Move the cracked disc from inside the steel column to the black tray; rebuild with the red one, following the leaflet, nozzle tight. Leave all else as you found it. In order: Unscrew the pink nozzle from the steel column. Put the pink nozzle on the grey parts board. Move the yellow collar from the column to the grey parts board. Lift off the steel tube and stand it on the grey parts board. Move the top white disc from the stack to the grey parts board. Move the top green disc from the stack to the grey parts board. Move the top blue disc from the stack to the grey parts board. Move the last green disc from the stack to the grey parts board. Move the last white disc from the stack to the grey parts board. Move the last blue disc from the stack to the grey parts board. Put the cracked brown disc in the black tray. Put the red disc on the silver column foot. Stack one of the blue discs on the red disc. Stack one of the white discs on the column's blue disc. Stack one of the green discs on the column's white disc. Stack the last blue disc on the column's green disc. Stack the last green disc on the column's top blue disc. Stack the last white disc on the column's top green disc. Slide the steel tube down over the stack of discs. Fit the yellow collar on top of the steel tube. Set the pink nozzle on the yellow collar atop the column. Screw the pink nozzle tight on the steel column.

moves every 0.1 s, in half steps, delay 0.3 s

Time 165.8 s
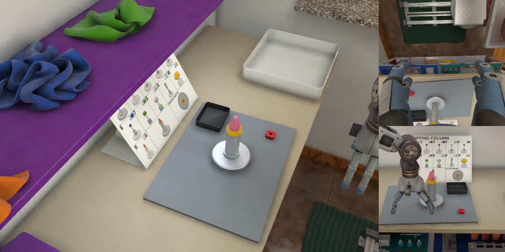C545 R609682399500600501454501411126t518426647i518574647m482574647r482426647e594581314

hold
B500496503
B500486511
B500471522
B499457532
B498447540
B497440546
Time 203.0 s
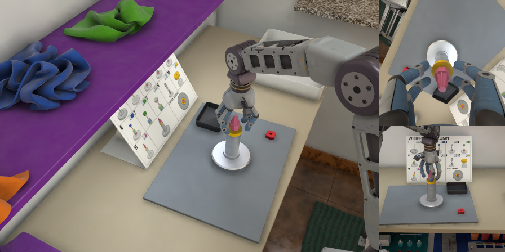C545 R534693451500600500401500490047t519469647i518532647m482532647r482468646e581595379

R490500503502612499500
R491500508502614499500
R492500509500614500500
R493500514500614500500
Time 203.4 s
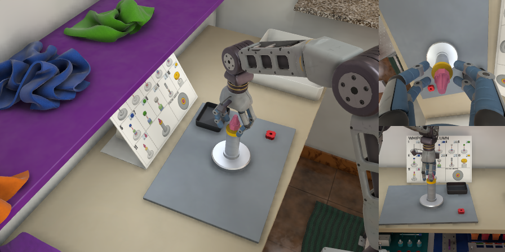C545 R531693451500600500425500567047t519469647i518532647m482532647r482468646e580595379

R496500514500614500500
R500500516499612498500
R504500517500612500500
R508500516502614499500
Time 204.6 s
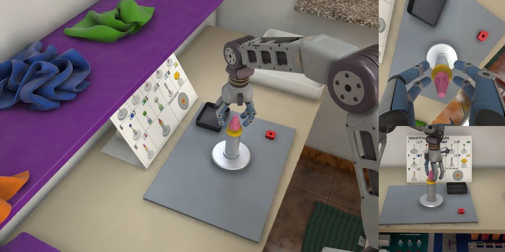C545 R533693457500600500600500505047t519469647i518532647m482532647r482468646e580598383

hold
R500500500500496500500t500502500i500498500m500498500r500501500
R500500500500494500500t500505500i500495500m500495500r500505500
R498500501500494500500t500508500i500492500m500491500r500508500
R498500501500494500500t500505500i500495500m500495500r500510500
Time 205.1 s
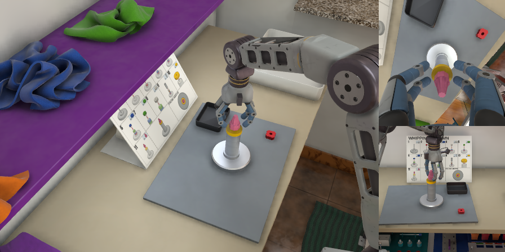C545 R533693457500600500600500504047t519469647i518532647m482532647r482468646e580598383

R499500498500492500500t500505500i500495500m500495500r500505500
R499500498500486500500t500501500i500499500m500499500r500501500
R492500499500450500500t500504499i500494499m500494499r500504499
R487500497500410500500t500508498i500488497m500488497r500511497
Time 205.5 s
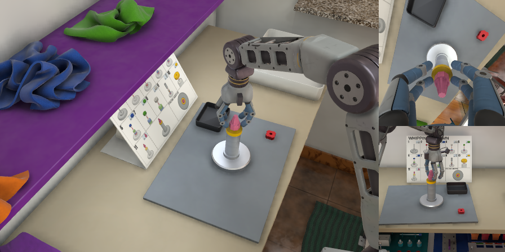C545 R533693457500600500600500508034t519475647i518525647m482525647r482475646e580598383

R484500493500392500500t500512496i500483494m500483494r500517494
R485498489500388503500i500487495m500484494
R489500486500386503500t500494503i500508503m500500501r500501501
R492498484498386501500t500491504i500512505
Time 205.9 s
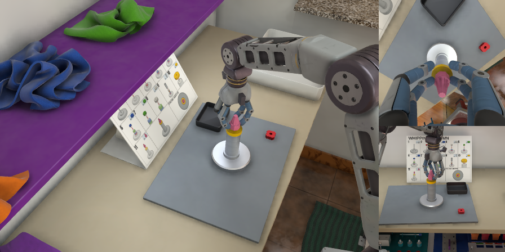C545 R531693457500600500590500543023t519480646i518519646m482522646r482478646e579598383

R496498483500386500500
R499500483500388500500r500502500
R503500482498388501500m500497499
R504502483498386501500r500503499
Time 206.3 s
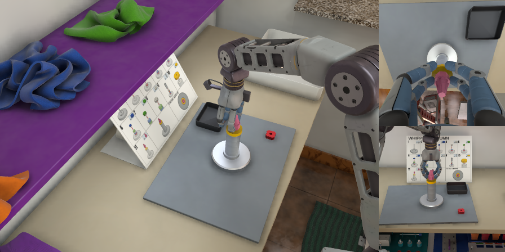C545 R529693454500600500530500595019t519481646i518517645m482523647r482477647e579597381

R510500484498386501500m500496499
R513500487500386500500r500503499
R515500490500386500500m500495499r500504499
R516500494498386501500m500495498
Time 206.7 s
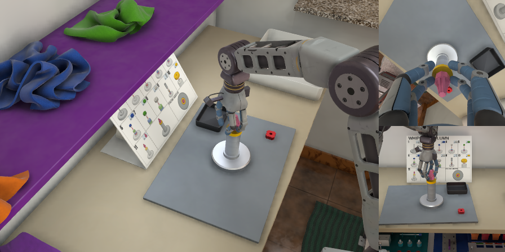C545 R529693451500600500450500587025t519479647i518520647m482523647r482478647e579596379

R519500498498388501500m500494498
R518500500498388501500
R517500504500386500500r500505499
R516500507500386500500m500494498
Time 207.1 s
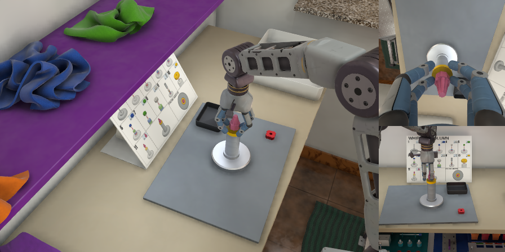C545 R532693448500600500402500522025t519479647i518520647m482523647r482478647e581594377

R513498510500386500500r500505498
R510494512500394500500m500493498
R505492509500434500500r500506498
R501492504500476500500
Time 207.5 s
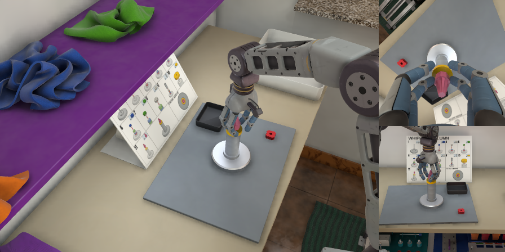C545 R536693449500600500418500443025t519479647i518520647m482523647r482478647e583594377

R500496500500496500500
Rr500507498
Rm500493498
hold
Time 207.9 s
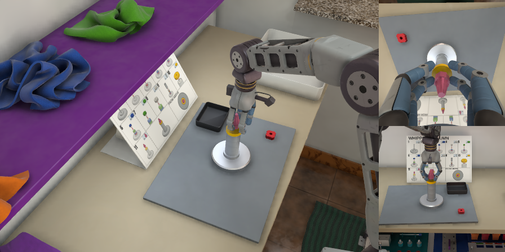C545 R537692451500600500456500410025t519479647i518520647m482522646r482477647e584594377

Rm500492498r500508498
hold
R500498500
R500488500
R503474500r500509498
R518460493m500492499
R539456484m500491499
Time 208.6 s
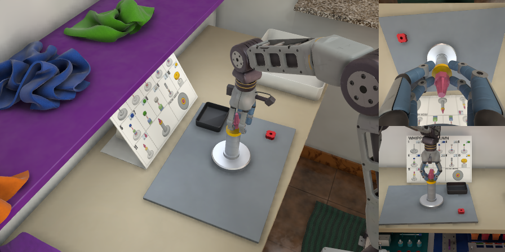C545 R537692451500600500456500410025t519479647i518520647m482522646r482478647e584594377

R562474472m500491498
R579508467r500509498
R579538467m500490497
R565560472
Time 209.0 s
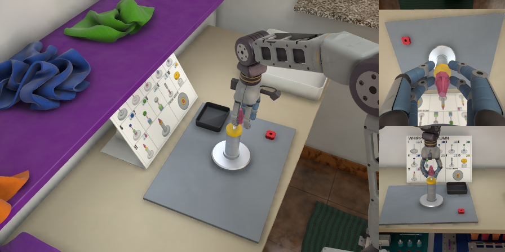C545 R541684449500600500456500410025t519479647i518520647m482522647r482478647e587591373

R548576479
R533584483m500490497r500510497
R520588489500500500500
R513588494m500490496
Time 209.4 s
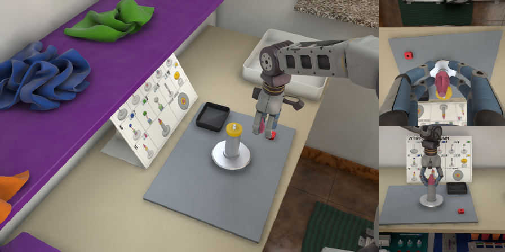C545 R557691443500600500456500410025t519479647i518520647m482522647r482478647e594587367

R507588496
R505586496
R502580499
R500572500r500511496
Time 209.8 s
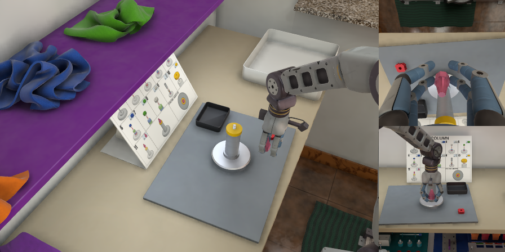C545 R562709441500600500456500410025t519479647i518520647m482522647r482478647e593590373

R500554500m500490497
R500536500
R500516500m500489497
hold
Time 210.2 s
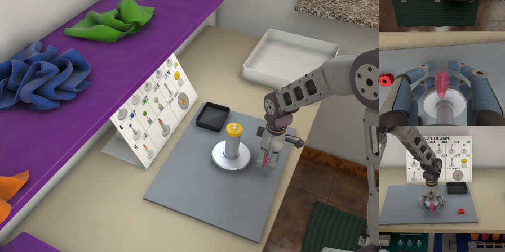C545 R562727440500600500456500410025t519479647i518520647m482522647r482478647e589595382

hold
hold
Rt500498500i500502500m500490497
R500498500t500495500i500505500m500494497r500506497
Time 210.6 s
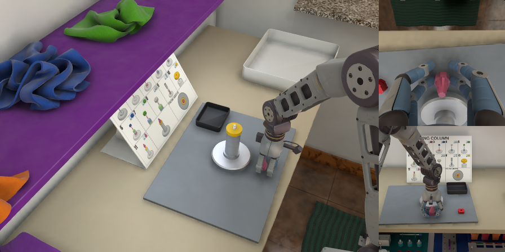C545 R562731440500600500456500410025t519479647i518520647m482522647r482478647e587597385

Rt500492500i500508500m500498498r500501498
R500498500t500490500i500510500m500503498r500496498
Rt500489500i500511500m500509499r500491499
R500496500t500490500i500511500m500514500r500486500
R500478500m500513501r500487501
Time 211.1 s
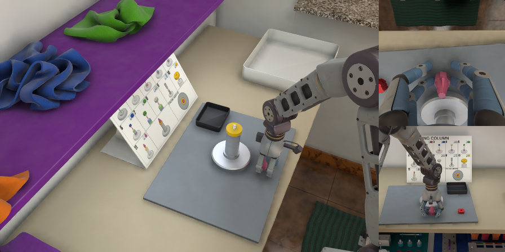C545 R562731440500600500456500410037t519473647i518526647m482523646r482477646e587597385

R500456500r500491502
R498436501500504500500m500504501
R494424502500508500500m500502501
R489416506500514500500
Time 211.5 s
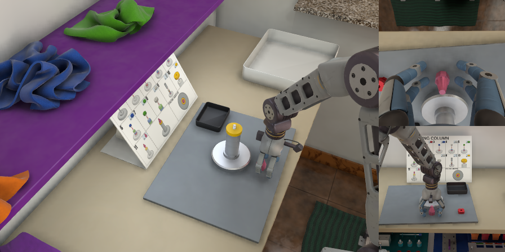C545 R562728440500600500456500410060t519462647i518538647m482536646r482464646e588596384

R485414507500522500500
R478416511499534498500
R469416515499546498500
R460422520500562500500
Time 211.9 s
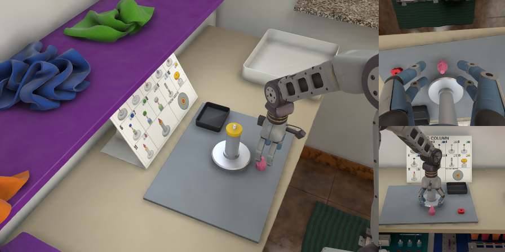C545 R561711441500600500449500414061t519461647i518539647m482539647r482461647e592591375

R452428521500574500500
R447444523500580500500
R445456524500582500500
R445466524500582500500
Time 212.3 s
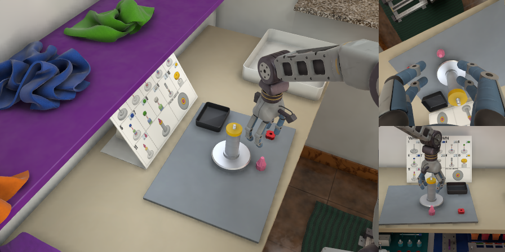C545 R554694444500600500420500439061t519461647i518539647m482539647r482461647e593589370

R447474523500582500500
R447486523500582500500
R451502522500578500500
R466524515500554500500
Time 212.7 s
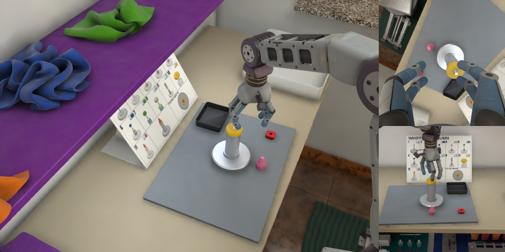C545 R542685449500600500400500495061t519461647i518539647m482539647r482461647e588590372

R485540507500526500500
R497530503501510502500
hold
hold
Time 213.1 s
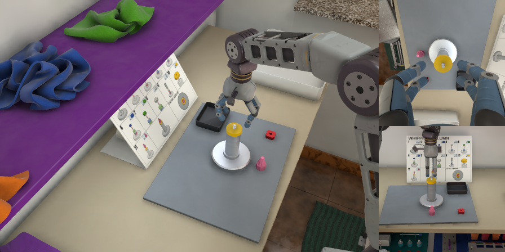C545 R534687453501600500408501540061t519461647i518539647m482539647r482461647e582594378

hold
hold
R500524500t500502500i500498500m500498500r500502500
R500544500t500505500i500495500m500495500r500505500
R499546498m500495500
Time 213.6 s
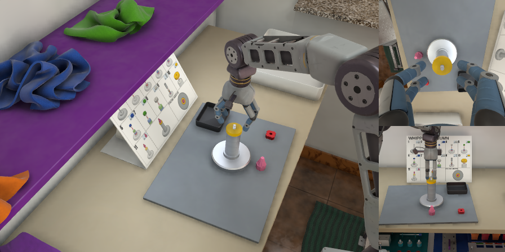C545 R533689453500600500410500543061t519461647i518539647m482539647r482461647e582595379

R500530500t500505500i500495500m500495500r500505500
R500516500t500506500i500495500m500495500r500505500
Rt500506500i500495500m500495500r500505500
Rt500506500i500495500m500495500r500506500
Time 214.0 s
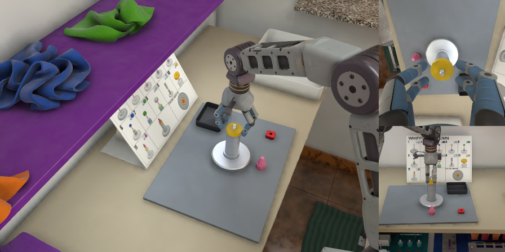C545 R533696453500600500409500543054t519465647i518535647m482535647r482464647e581596380

Rt500506500i500495500m500495500r500506500
Rt500506500i500495500m500494500r500506500
Rt500506500i500495500m500495500r500506500
Rt500501500i500495500m500500499r500506500
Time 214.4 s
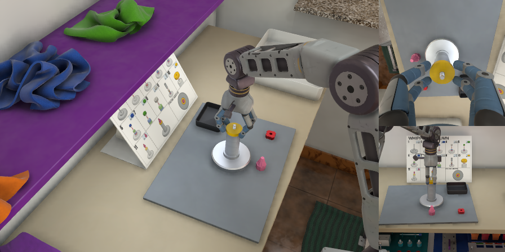C545 R533698453500600500409500542041t519472647i518530647m482530647r482470647e580597381

Rt499503499i500498499m500498499r500502499
Rt499507498i500492498m500491498r500507498
Rt500512496i500486496m500484496r500513496
R500490500t500515495i500481494m500480494r500517494
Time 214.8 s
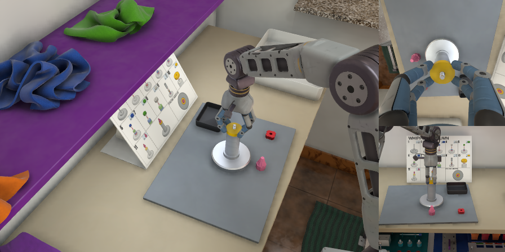C545 R533698453500600500409500542034t519476648i518526647m482527647r482476647e580597381

R500476500
R500458500
R498444501
R499430496
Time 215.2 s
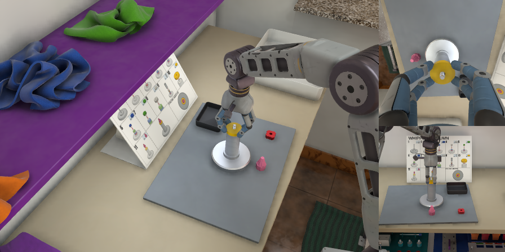C545 R533698453500600500409500542032t519477647i518525647m482526647r482477647e580596381

R500432487
R501468460
R499518433
R499556420
